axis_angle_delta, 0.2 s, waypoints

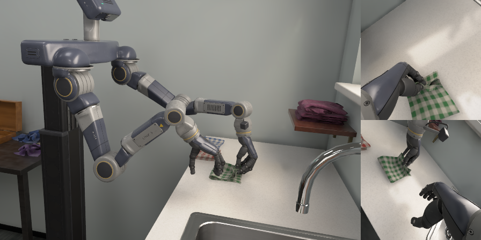R 536 -152 1001, 0 1 -100, 91 42 0, 65, tips 15 7 124, 21 87 126, 4 86 125, -12 87 122, -28 89 109. L 639 35 943, -45 -17 -88, -88 -4 47, 0, tips 9 -47 122, 21 -53 126, 4 -60 126, -12 -50 121, -28 -51 109. Base. Camera 688 -1157 1442, -23 94 -25, 97 25 5

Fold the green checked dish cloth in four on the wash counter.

right position: -0.1 -0.1 0.0; gripper: 6.5; thumb: 0.0 0.0 0.0; index: 0.0 0.0 0.0; middle: 0.0 0.0 0.0; ring: 0.0 -0.1 0.0; little: 0.0 0.0 0.0
left position: 0.8 -0.1 -0.4; rotation: 0.64 0.12 0.76 6.0; thumb: 0.8 -1.5 -0.6; index: -0.1 1.3 -0.5; middle: 0.1 0.9 -0.4; ring: 0.0 0.0 0.0; little: 0.0 0.0 0.0
base: 0.0 0.0 0.0
